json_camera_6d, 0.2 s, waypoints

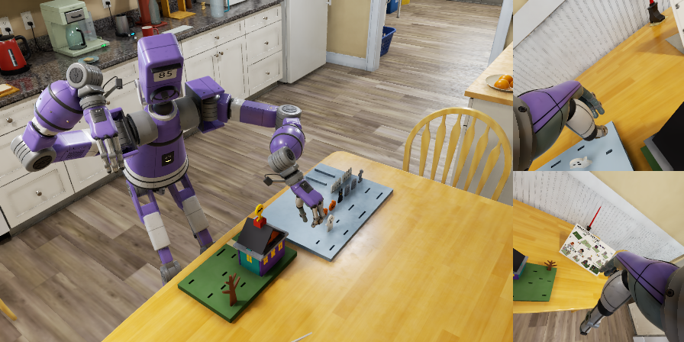R -382 -40 1206, 5 83 56, 43 48 -76, 96, tips 15 -12 123, 21 106 124, 4 106 125, -13 107 122. L 175 163 1459, 13 85 51, -76 -25 61, 22, tips 15 -28 125, 24 -65 125, 7 -66 125, -10 -40 66. Base. Camera 1111, -5 -83 -55
{"right": {"position": [-0.382, -0.040, 1.206], "rotation": [0.902, -0.279, 0.330, 0.428, 0.483, -0.764], "gripper": 0.096, "thumb": [0.015, -0.012, 0.123], "index": [0.021, 0.106, 0.124], "middle": [0.004, 0.106, 0.125], "ring": [-0.013, 0.107, 0.122]}, "left": {"position": [0.175, 0.163, 1.459], "rotation": [-0.643, 0.459, -0.614, -0.756, -0.248, 0.606], "gripper": 0.022, "thumb": [0.015, -0.028, 0.125], "index": [0.024, -0.065, 0.125], "middle": [0.007, -0.066, 0.125], "ring": [-0.010, -0.040, 0.066]}, "base": [0.000, 0.000, 0.000]}

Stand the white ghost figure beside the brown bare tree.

{"right": {"position": [-0.382, -0.040, 1.206], "rotation": [0.900, -0.279, 0.335, 0.433, 0.477, -0.765], "gripper": 0.096, "thumb": [0.015, -0.012, 0.123], "index": [0.021, 0.106, 0.124], "middle": [0.004, 0.106, 0.125], "ring": [-0.013, 0.107, 0.122]}, "left": {"position": [0.235, 0.143, 1.536], "rotation": [-0.652, 0.457, -0.605, -0.749, -0.261, 0.609], "gripper": 0.023, "thumb": [0.015, -0.028, 0.125], "index": [0.024, -0.065, 0.125], "middle": [0.007, -0.066, 0.125], "ring": [-0.010, -0.040, 0.066]}, "base": [0.000, 0.000, -0.001]}
